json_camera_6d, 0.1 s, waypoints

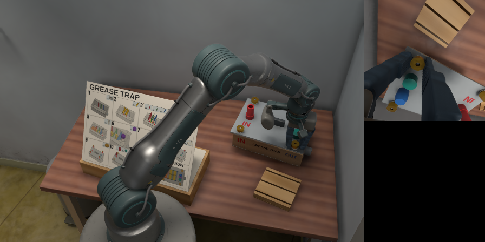R 381 79 1369, 6 69 72, -97 -13 20, 27. Base. Camera 1197, -6 -69 -72
{"arm": {"position": [0.381, 0.079, 1.369], "rotation": [-0.230, 0.715, -0.660, -0.971, -0.130, 0.199], "gripper": 0.027}, "base": [0.000, 0.000, 0.000]}

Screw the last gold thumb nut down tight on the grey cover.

{"arm": {"position": [0.386, 0.074, 1.374], "rotation": [-0.804, 0.462, -0.376, -0.592, -0.557, 0.582], "gripper": 0.023}, "base": [0.001, 0.000, 0.000]}
